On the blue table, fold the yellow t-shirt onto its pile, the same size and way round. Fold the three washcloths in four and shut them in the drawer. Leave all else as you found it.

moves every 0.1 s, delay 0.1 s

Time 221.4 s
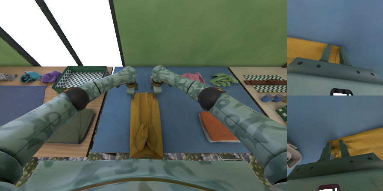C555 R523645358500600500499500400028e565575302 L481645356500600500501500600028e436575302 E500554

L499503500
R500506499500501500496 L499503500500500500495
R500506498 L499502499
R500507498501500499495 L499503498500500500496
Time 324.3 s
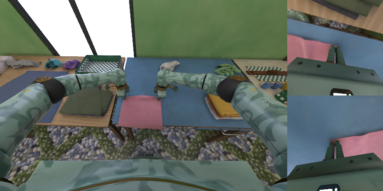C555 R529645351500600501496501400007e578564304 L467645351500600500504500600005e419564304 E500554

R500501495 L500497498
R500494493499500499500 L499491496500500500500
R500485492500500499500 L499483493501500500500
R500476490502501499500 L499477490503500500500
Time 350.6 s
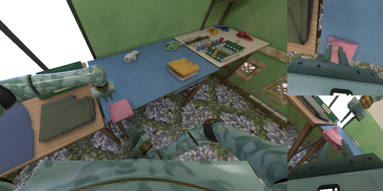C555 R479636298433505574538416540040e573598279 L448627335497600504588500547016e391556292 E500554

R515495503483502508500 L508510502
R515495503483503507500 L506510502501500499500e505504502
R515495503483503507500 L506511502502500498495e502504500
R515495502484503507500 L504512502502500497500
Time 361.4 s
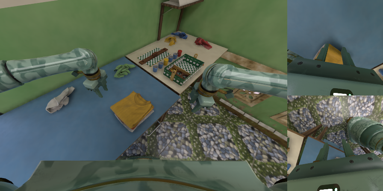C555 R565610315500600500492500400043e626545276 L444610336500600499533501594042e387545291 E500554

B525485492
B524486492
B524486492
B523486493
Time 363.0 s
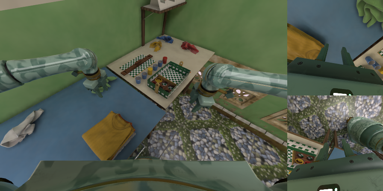C555 R565610315500600500492500400043e625545276 L444610336500600499533501594042e387545291 E500554

L500499499 B510494496
B509495497
B508496498
B506496498
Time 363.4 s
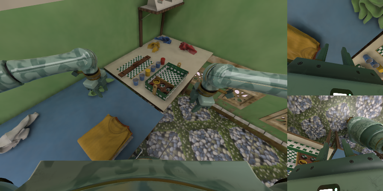C555 R565610315500600500492500400043e625545276 L444610336500600499533501594042e387545291 E500554

B505497498
B504498499
B503498499
hold
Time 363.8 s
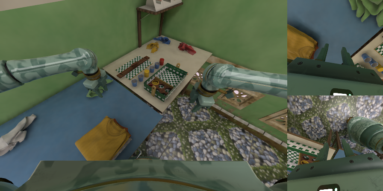C555 R565610315500600500492500400043e625545276 L444609336500600499533501594042e387545291 E500554

hold
hold
hold
hold
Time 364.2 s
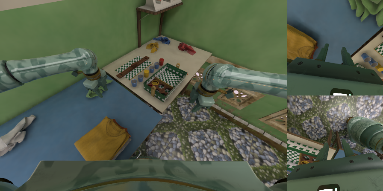C555 R565610315500600500492500400043e625545276 L444609336500600499533501594042e387545291 E500554

hold
L493501503501503501500
L485502506503507501500
L478504510504512502500
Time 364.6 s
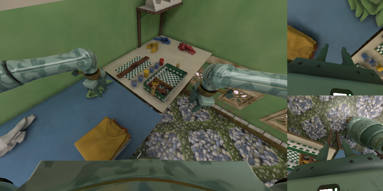C555 R565610315500600500492500400043e625545276 L442610336500600500535500594042e387545291 E500554

L472505513505515503500
L469505514506515503500
L469505515506516504500
L469505515505516505500
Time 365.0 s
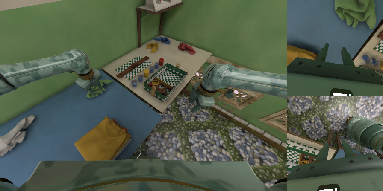C555 R565610315500600500492500400043e625545276 L431612342497600507553495585042e383547286 E500554

L469505515505515504500
L469505514505516505500
L468505514506516505500
L469505514505515505500
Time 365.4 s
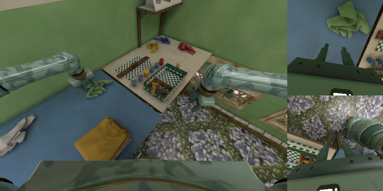C555 R565610315500600500492500400043e625545276 L417614349493598516573494569042e379549282 E500554

L469505515505515506500
L469505515505516507500
L471505514505515507500
L478503510504511505500
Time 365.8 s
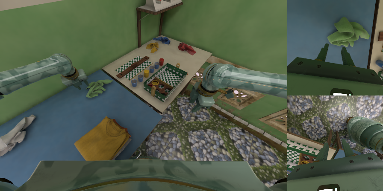C555 R565610315500600500492500400043e625545276 L404617356489596525587497549042e377551278 E500554

L486501506502506503500
L493500502501503502500
L498500501
hold
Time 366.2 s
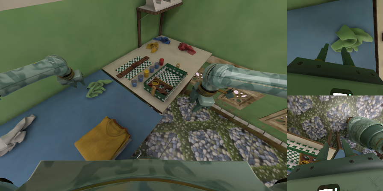C555 R565610315500600500492500400043e625545276 L397618359487595529592501539042e376551277 E500554

hold
L500500502500497499500
L500501505499493499500
L499502508499489499500
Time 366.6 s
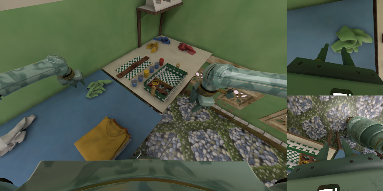C555 R565610315500600500492500400043e626545276 L397618360486595529591500541042e377552278 E500554

L498504511499486499496
L498507512499485500500
L498510511500485500500
L497512511500485500500
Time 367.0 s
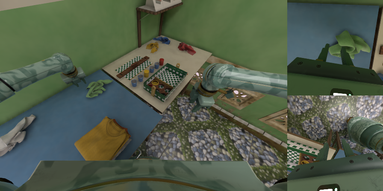C555 R565610315500600500492500400043e625545276 L396621365482595524580500559038e382553283 E500554

L496515511500485500500
L496518511500486500500
L496521510500486500500e520507515
L496522508500488501500
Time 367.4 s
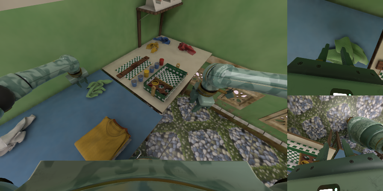C555 R565610315500600500492500400043e625545276 L394629370478596519565500576038e389557290 E500554

L496521506501492501494
L498517503501495500500
L499511502501497500500
L499505500
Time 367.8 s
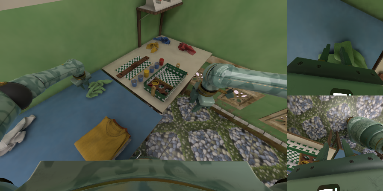C555 R565610315500600500492500400043e626545276 L393637372476596516556500583032e397560295 E500554

hold
hold
hold
L501505501
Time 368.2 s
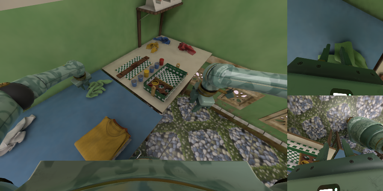C555 R565610315500600500492500400043e625545276 L393638372475596516555500583032e398561295 E500554

L501511502
L501512501
L501510500
L501508500
